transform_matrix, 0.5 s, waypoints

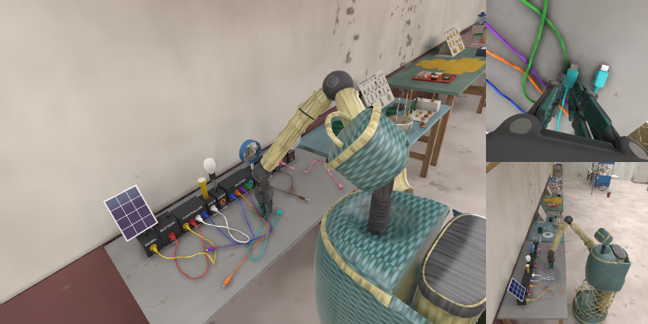R 638 -148 33, 0 -1 -100, -95 -33 0, 17. Base. Camera -153 532 976, 68 -51 -52, -66 -74 -14
matrix: 0.326 -0.945 0.001 0.638 -0.945 -0.326 -0.005 -0.148 0.005 0.001 -1.000 0.033; gripper: 0.017
base: 0.000 0.000 0.000

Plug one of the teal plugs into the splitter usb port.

matrix: 0.326 -0.945 0.000 0.638 -0.945 -0.326 -0.007 -0.149 0.006 0.002 -1.000 0.054; gripper: 0.000
